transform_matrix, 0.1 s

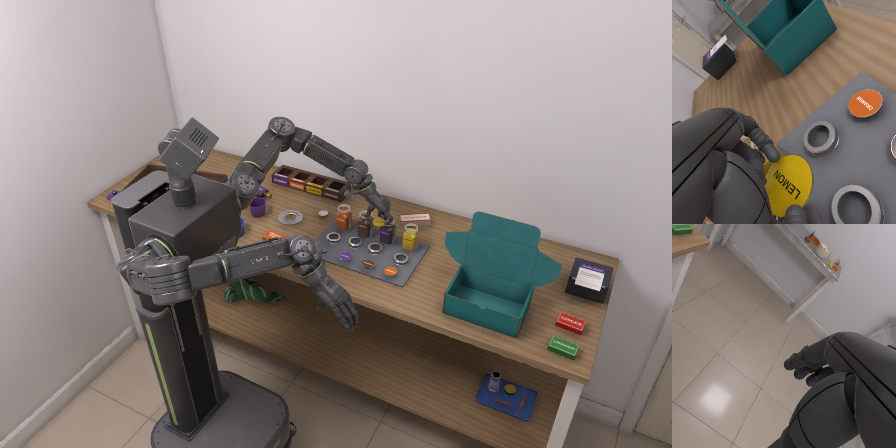R 575 -65 312, 0 0 -100, 100 0 0, 81, tips 13 -10 103, 18 89 104, 3 90 105, -11 90 102, -24 88 86. L 384 557 125, -2 -1 -100, -100 -5 2, 26, tips 13 -13 91, 14 -66 91, 5 -37 54, -8 -35 48, -18 -35 44. Base. Camera 1113 -963 1348, -41 69 -59, 87 50 -2
right matrix: 0.000 1.000 -0.001 0.575 1.000 0.000 -0.002 -0.065 -0.002 -0.001 -1.000 0.312; gripper: 0.081; thumb: 0.013 -0.010 0.103; index: 0.018 0.089 0.104; middle: 0.003 0.090 0.105; ring: -0.011 0.090 0.102; little: -0.024 0.088 0.086
left matrix: 0.046 -0.999 -0.015 0.384 -0.999 -0.046 -0.009 0.557 0.008 0.015 -1.000 0.125; gripper: 0.026; thumb: 0.013 -0.013 0.091; index: 0.014 -0.066 0.091; middle: 0.005 -0.037 0.054; ring: -0.008 -0.035 0.048; little: -0.018 -0.035 0.044
base: 0.000 0.000 0.000

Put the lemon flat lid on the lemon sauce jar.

right matrix: 0.000 1.000 -0.001 0.576 1.000 0.000 -0.001 -0.065 -0.001 -0.001 -1.000 0.311
left matrix: 0.167 -0.986 -0.005 0.454 -0.986 -0.167 0.004 0.601 -0.005 0.005 -1.000 0.129; gripper: 0.010; thumb: 0.013 -0.017 0.090; index: 0.014 -0.061 0.090; middle: 0.005 -0.037 0.055
